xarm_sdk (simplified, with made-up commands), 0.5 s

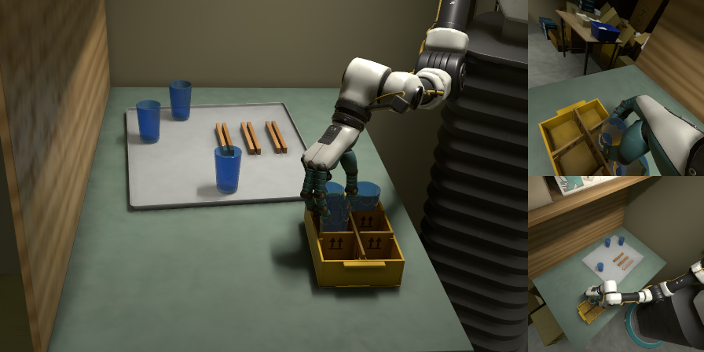R 619 -177 101, 10 24 -97, 91 -41 -1, 46, tips 14 14 124, 24 75 126, 6 76 125, -10 43 56, -22 42 51. Base. Camera 1608 221 756, -76 -42 -50, -50 86 4
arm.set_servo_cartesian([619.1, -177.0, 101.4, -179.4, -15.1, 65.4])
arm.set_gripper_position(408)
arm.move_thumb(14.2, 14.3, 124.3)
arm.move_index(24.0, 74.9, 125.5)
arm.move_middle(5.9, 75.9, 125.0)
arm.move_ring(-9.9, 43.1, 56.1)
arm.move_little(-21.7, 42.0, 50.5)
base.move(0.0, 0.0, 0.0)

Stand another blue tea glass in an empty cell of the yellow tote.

arm.set_servo_cartesian([619.6, -177.1, 85.3, -179.5, -15.0, 65.3])
arm.set_gripper_position(405)
arm.move_thumb(14.3, 13.2, 124.3)
arm.move_index(23.9, 76.0, 125.5)
arm.move_middle(5.9, 77.0, 125.0)
arm.move_ring(-10.0, 42.9, 55.9)
arm.move_little(-21.4, 42.0, 50.5)
base.move(0.1, -0.2, 0.0)
